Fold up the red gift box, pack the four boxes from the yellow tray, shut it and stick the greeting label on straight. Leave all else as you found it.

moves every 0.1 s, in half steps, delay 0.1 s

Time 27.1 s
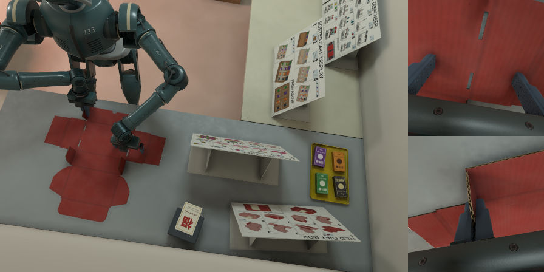C569 R387822392494595469598500482003e321745388 L439828352500600499598500481110e490756403

R498498488538502493500
R498500488540502493500
R498500486540500491500
R496502484540500491500
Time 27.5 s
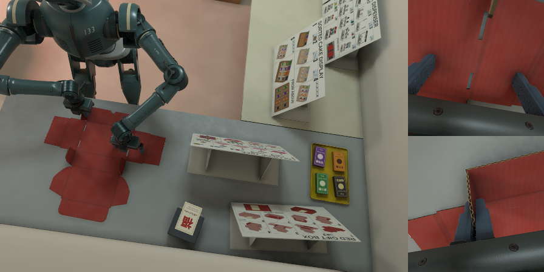C569 R387821390500600499598500482003e313749389 L438828352500600499598500482110e490756403

R496504484538502493500
R498506484538502493500
R498506486538500493500
R498508486538500493500
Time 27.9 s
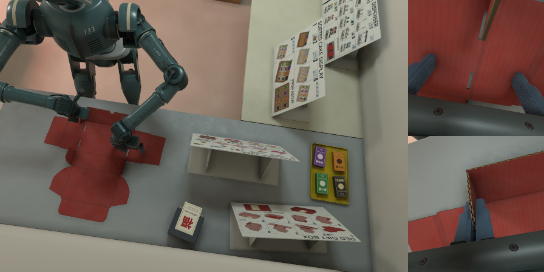C569 R386820388505596527598500481003e311756389 L438828352500600499598500482110e490756403

R498510486536500493500
R498512488534500493500
R498514488532500495500
R498514488530500495500
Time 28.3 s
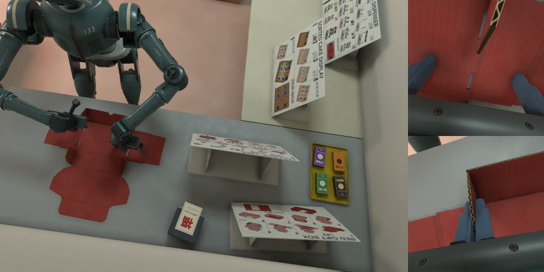C569 R386820386510585551598499482003e313763389 L438828352500600499598500482110e490756403

R496518486520500498500
R496522484
R496524482
R496526482 L502522500500502500500
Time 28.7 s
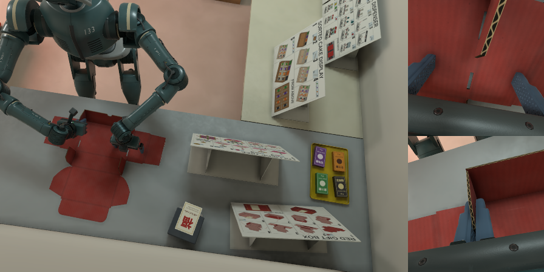C569 R386821383512576564598500482003e316768388 L438828352500600499598500482110e490756403

R496526482 L502522500486502502500
R496526484 L502520500472502505500
R496524486 L502520502464500507500
R496522488 L502520502464500507500
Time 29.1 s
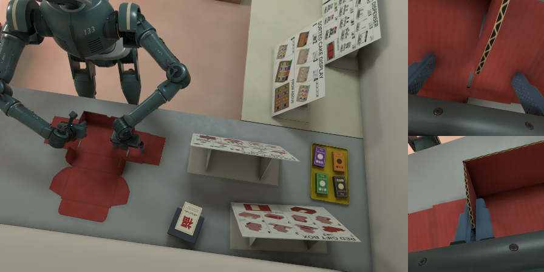C569 R385823381512576564598500481003e318769388 L438828352498599489598500482110e494755406

L504520502464500507500
L502520502464500507500
R498512494 L502520502468500507500
L502520502472500505500
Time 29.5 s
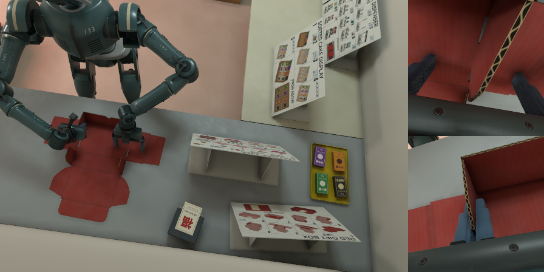C569 R385825380512576564598500481003e318770388 L438828352493592461598500482110e502757414

L502522506476502504500
L504522508480502504500e516518520
L506522506486500502500e510510512
Re498492500
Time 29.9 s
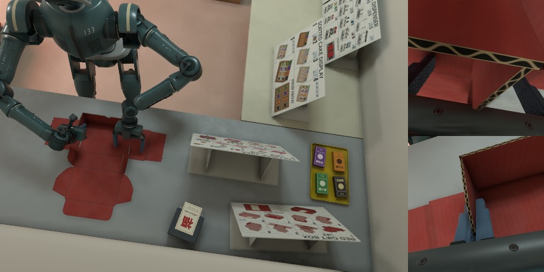C569 R385826380513576564598499481003e318770388 L438827352490584447598500481110e505759417

hold
hold
R500494498498500502527
R500488498
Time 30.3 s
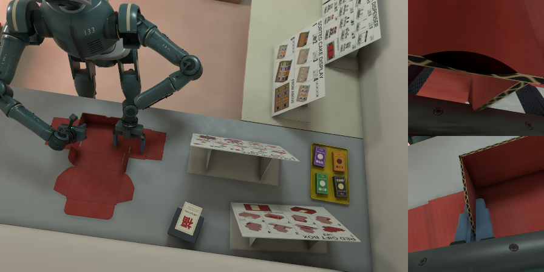C569 R385826380512576563598500481003e318770388 L438827352490584446598500481110e505758417

R502488498
R502494498498500500514
R500484486490500502500
R495468472478500504500
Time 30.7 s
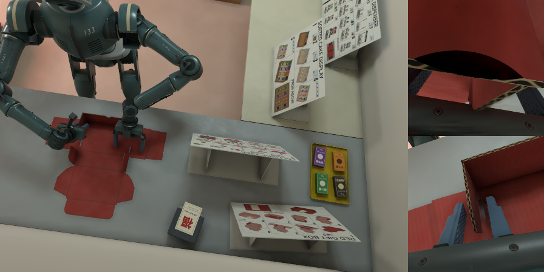C569 R385824380512577563598500481031e318768388 L438827352490584446598500481110e505758417

R495452462470500507500
R493448456466500507503
R491450446464500507500
R489458438464500507500
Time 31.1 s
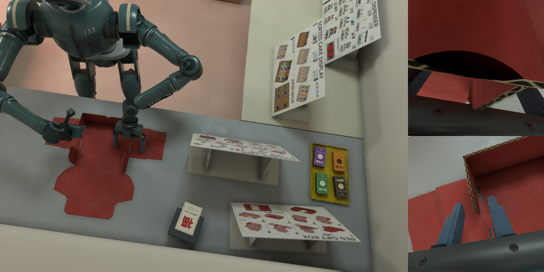C569 R383815373509588547598500481034e316759388 L438827352490583446598500481110e505758417

R487468426466498507500
R484478414468498507500
R482488404474500507500
R482494402482500504500
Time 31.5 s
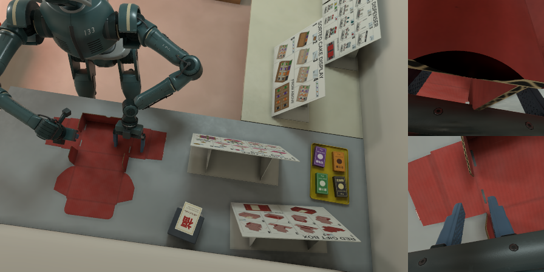C569 R381808358505597524598500482034e316752388 L438827352490583446598500481110e505758417

R482498412488500502500
R485502428492500502500
R491504456
hold
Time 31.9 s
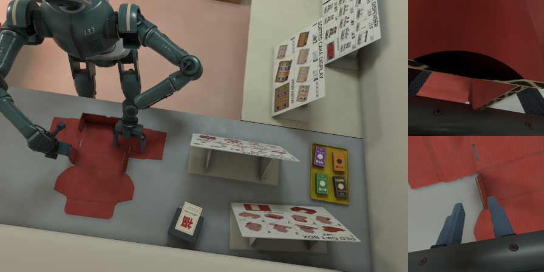C569 R377807340503599514598500481034e324751387 L438827352490584446598500482110e505758417

R502502498
hold
hold
hold
R502502500
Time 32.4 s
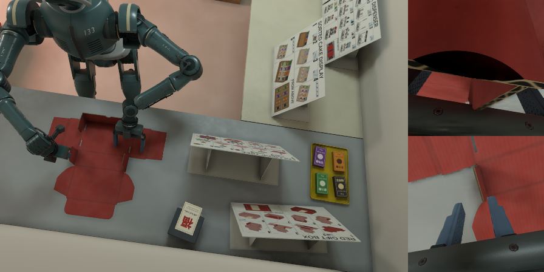C569 R377807338503599513598500481034e326752387 L438827352490583446598500482110e505758417

hold
hold
R502502500
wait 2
R516524500500494500496
R526546501500488500500
R524552504500488500496
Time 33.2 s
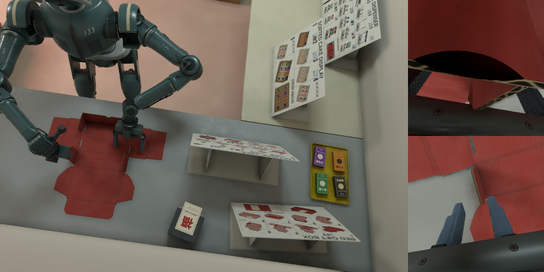C569 R378809338503599513598500483034e326752387 L438827352490583446598500481110e505758417

R510540502500494500496
R502524500
R502508500500500500496
hold
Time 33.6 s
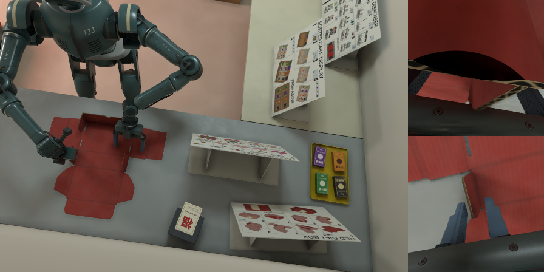C569 R381817339502599514599500488023e329757387 L438827352490583446598500481110e505758417

R502500500500500500496
hold
R500500498500500500496
hold
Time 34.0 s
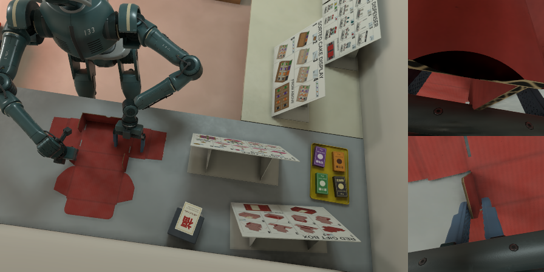C569 R381817339502599514599500488015e329757387 L438827352490583446598500481110e505758417

R502502498500500502496
R502502500
R502502500500500500497
hold
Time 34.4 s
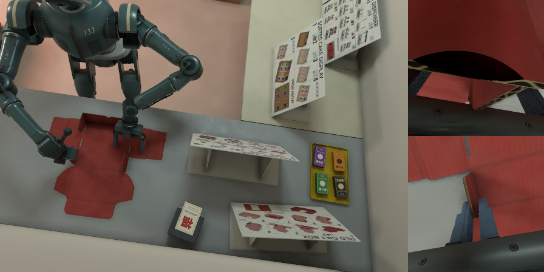C569 R381817339501599513599500488006e329757387 L438827352490583446598500481110e505758417

R502500498500500500497
hold
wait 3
R500500498500500500506
hold
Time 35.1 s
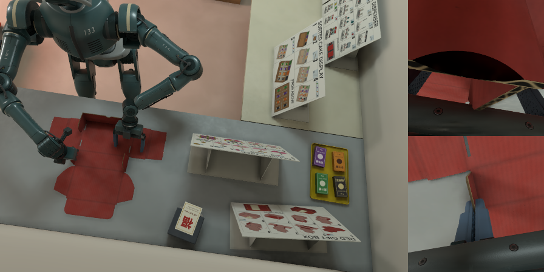C569 R381817339502599513599500488002e329757387 L438827352490583446598500481110e505758417

R498500498
hold
hold
hold
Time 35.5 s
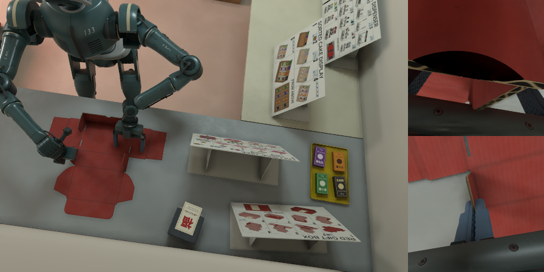C569 R381817339502599513599499488002e328757387 L438827352490583446598500481110e505758418

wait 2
R500496504488500504500e480480502
R500490510474500507500
R502486514464500507500
R502488514462500505500
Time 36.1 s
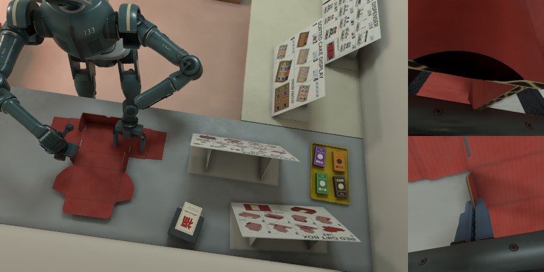C569 R381816341500600501599500488002e324753387 L438827352489583446598500481110e506758418

R502488516462500505500
R502490518462498505500
R504490520462498507500
R504492522462498507500
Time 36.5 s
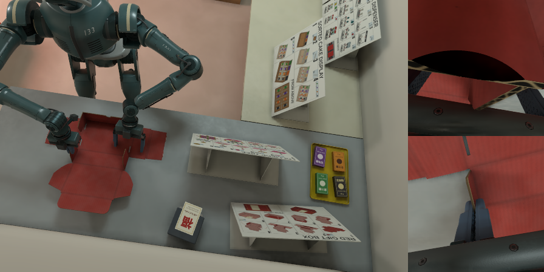C569 R381814344497597474599500488002e316747389 L438827352489583446598501481110e506758418

R506492522462498505500
R506496522462498505500
R506498522462498505500
R506500522462498505500
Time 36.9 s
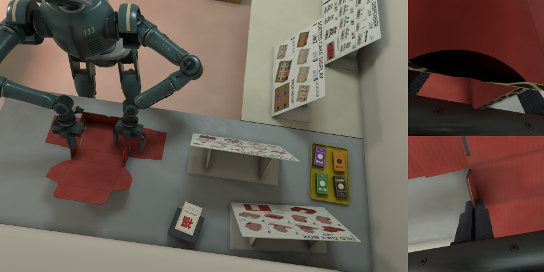C569 R381813348493585449599500487002e314742390 L438827352489583446598500481110e506758418

R506502522464498505500e524490498
R506504522470498505500
R508508524488498502500
R509514526506498500500
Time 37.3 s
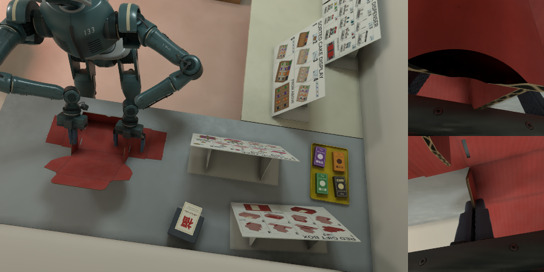C569 R382812353491570429599499487002e319740390 L438827352489583446598500481110e506758418

R509518530516496500500
R509524532520496500500
R509528532522496498500
R509532530524496500506
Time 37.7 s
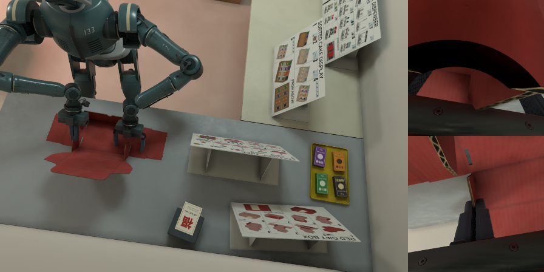C569 R382813357491574433599499486003e319740389 L438827353489583445598500481110e506758418

R509534528522496500500
R506534524520496500500
R506534520516496500500
R506530514514498500500
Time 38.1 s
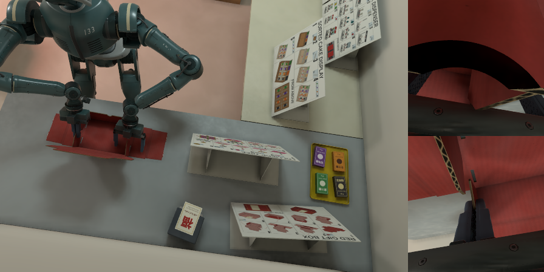C569 R383817362493580441599499487003e319742389 L438827353489583445598500481110e506758418

R504524508
hold
hold
hold
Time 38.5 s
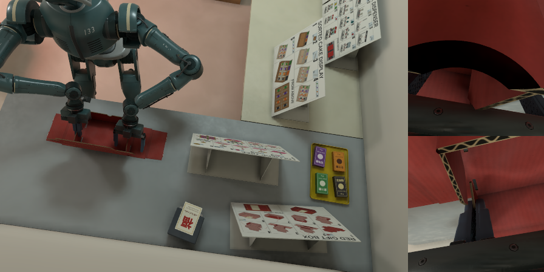C569 R383819364493582443599499487003e319743389 L438827353489583445598500481110e506758418

R502514502504500500504
R502516508502504500500
R504520512
R504524514508502502500
